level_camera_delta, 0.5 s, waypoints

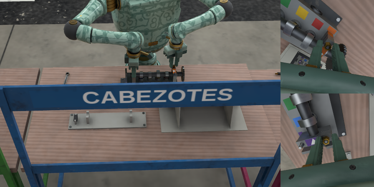R -20 1214 1371, 0 100 2, -1 2 -100, 20. L 186 1212 1438, -1 100 0, 90 1 44, 20. Base. Camera 1359, 1 70 71, 100 -1 0

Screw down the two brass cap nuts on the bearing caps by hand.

R500500500500366498500 L500500500500366499500 B500500500
